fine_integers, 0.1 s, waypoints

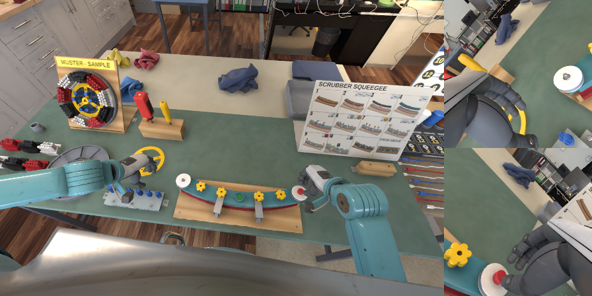R 370 -224 121, 4 0 -100, 99 11 4, 17, tips 15 31 124, 24 62 125, 7 63 125. L 331 294 128, 0 0 -100, -98 18 0, 38, tips 15 -20 124, 23 -73 125, 7 -73 125. Base. Camera 96 10 681, 57 8 -82, 14 -99 0
37021,-22413,12113,20806,23197,429,1671,1498,3088,12447,2396,6249,12534,663,6269,12505,33088,29367,12798,-20095,24093,-4,3805,1512,-2015,12422,2341,-7304,12521,670,-7337,12510,0,0,0

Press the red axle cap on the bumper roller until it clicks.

37008,-22414,12058,20807,23198,428,752,1498,3588,12447,2396,5749,12534,663,5769,12505,33069,29332,12763,-20014,24163,-13,3856,1500,-2106,12445,2341,-7378,12614,671,-7317,12504,-19,18,-5
